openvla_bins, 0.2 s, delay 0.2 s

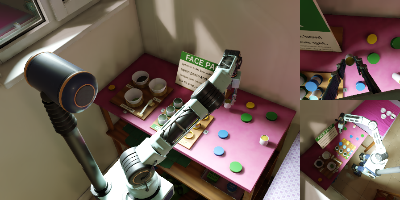R 404 1 1429, 15 68 72, 92 16 -34, 34. Base. Camera 1146, -13 -68 -72

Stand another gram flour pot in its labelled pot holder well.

98 139 124 131 141 143 55 128 128 128
